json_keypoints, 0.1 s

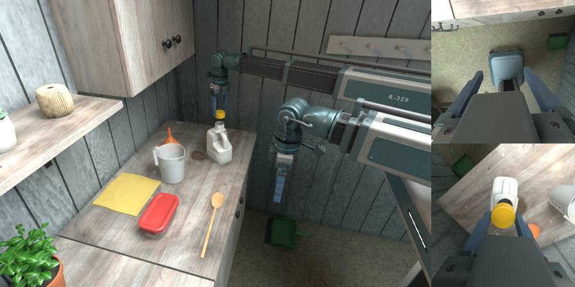R 721 -410 1121, 0 -1 -100, 65 76 0, 46. L 429 14 1122, 0 1 -100, 0 -100 -1, 80. Camera 458 583 1632, 23 -80 -55, -96 -27 0
{"right": {"points": [720.5, -408.6, 1241.4, 699.6, -434.9, 1121.5, 742.2, -384.5, 1121.2]}, "left": {"points": [428.6, 13.2, 1241.9, 428.6, -35.9, 1121.5, 428.6, 64.1, 1122.3]}}

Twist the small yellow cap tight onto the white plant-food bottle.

{"right": {"points": [721.5, -403.4, 1240.6, 703.7, -426.2, 1120.8, 739.4, -382.7, 1120.4]}, "left": {"points": [428.6, 13.1, 1241.7, 428.7, -36.0, 1121.4, 428.7, 64.0, 1122.1]}}
